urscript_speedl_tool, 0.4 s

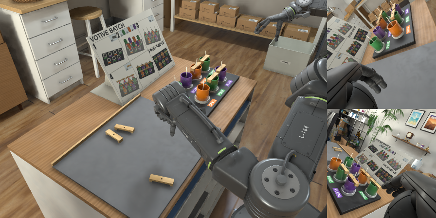R 479 475 1149, -34 90 -28, -94 -34 5, 81, tips 13 -10 103, 18 89 104, 3 90 105, -11 90 102, -24 88 86. L 29 539 596, 0 100 0, 3 1 -100, 42, tips 12 -12 105, 20 -66 105, 5 -67 105, -8 -34 55, -18 -32 50. Base. Camera 662, 0 62 79, 100 -1 0

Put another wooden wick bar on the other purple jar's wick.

speedl(in_tool([0.000, 0.000, 0.000, 0.00, 0.00, 0.00]), a=5) # right
rq_move(0) # right
set_thumb([0.000, 0.000, 0.000]) # right
set_index([0.000, 0.000, 0.000]) # right
set_middle([0.000, 0.000, 0.000]) # right
set_ring([0.000, 0.000, 0.000]) # right
set_little([0.000, 0.000, 0.000]) # right
speedl(in_tool([-0.045, 0.193, 0.086, 0.00, 0.00, 0.45]), a=5) # left
rq_move(123) # left
set_thumb([0.000, 0.000, 0.000]) # left
set_index([0.000, 0.000, 0.000]) # left
set_middle([0.000, 0.000, 0.000]) # left
set_ring([0.000, 0.000, 0.000]) # left
set_little([0.000, 0.000, 0.000]) # left
set_base([0.000, 0.000, 0.000])
